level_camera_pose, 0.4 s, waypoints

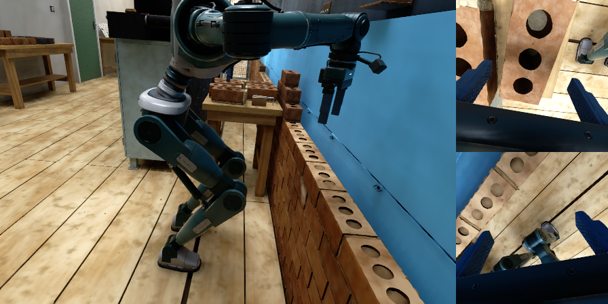R 282 165 672, 0 100 0, -58 0 -82, 110. L 25 215 1575, -1 100 0, -14 -1 -99, 102. Base. Camera 979, 3 40 92, 100 -7 0
R571541418500600500442500418110 L506554644499600500486499401102 B500500500

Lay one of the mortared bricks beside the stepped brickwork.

R571543418 L506555644499600499485499401102 B501500500
